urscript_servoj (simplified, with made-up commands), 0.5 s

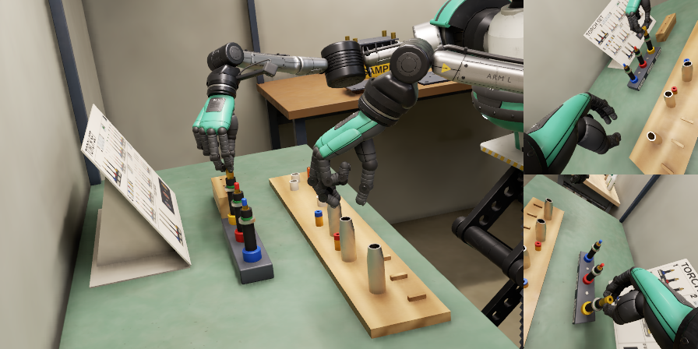R joints 85 24 -60 58 86 -74 -32, 649 -90 142, -1 -1 -100, 49 87 -1, 8, tips 14 35 124, 24 58 125, 6 57 125, -10 40 62, -21 40 56. L joints 86 73 -66 106 90 -67 2, 522 287 180, 0 0 -100, -87 50 0, 23, tips 15 -27 124, 24 -66 126, 7 -65 126, -10 -40 66, -21 -39 59. Torso joints 251. Base. Camera 774 1106 519, -15 -93 -32, -97 20 -12
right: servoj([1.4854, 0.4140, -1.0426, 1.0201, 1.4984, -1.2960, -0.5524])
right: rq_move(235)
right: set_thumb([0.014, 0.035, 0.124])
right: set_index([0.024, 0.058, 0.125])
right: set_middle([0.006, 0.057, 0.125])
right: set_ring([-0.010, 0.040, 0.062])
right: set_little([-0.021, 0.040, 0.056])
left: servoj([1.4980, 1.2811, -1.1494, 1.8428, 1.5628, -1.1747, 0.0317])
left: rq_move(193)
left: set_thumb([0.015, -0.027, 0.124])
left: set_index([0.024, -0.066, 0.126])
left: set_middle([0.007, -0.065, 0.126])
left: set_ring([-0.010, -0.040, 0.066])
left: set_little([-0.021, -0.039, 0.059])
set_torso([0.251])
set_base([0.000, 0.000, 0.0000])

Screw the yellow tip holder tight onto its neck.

right: servoj([1.4969, 0.4692, -1.1946, 1.3781, 0.8916, -1.3665, 0.7911])
right: rq_move(255)
right: set_thumb([0.017, 0.048, 0.120])
right: set_index([0.023, 0.052, 0.123])
right: set_middle([0.006, 0.051, 0.122])
right: set_ring([-0.010, 0.041, 0.057])
right: set_little([-0.021, 0.041, 0.052])
left: servoj([1.4979, 1.2792, -1.1499, 1.8397, 1.5622, -1.1750, 0.0305])
left: set_little([-0.021, -0.040, 0.058])
